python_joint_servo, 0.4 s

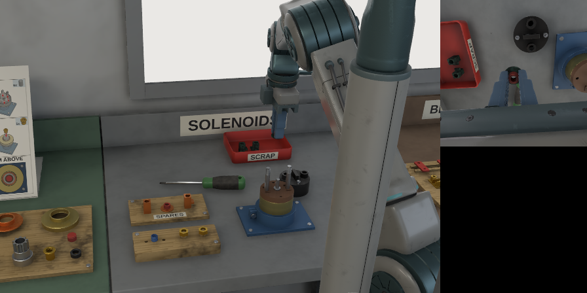R joints -30 38 -32 82 21 63 77, 637 102 143, 5 1 -100, -99 -14 -5, 14. Torso joints 497. Base. Camera -546 326 730, 88 -7 -47, -6 -100 3
arm.servo_j([-0.528, 0.658, -0.550, 1.438, 0.369, 1.099, 1.348])
arm.gripper.move(0.014)
torso.move(0.497)
base.move(0.000, 0.000, 0.000)

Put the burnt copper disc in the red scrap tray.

arm.servo_j([-0.373, 0.919, -0.500, 1.054, 0.430, 1.169, 1.342])
arm.gripper.move(0.000)
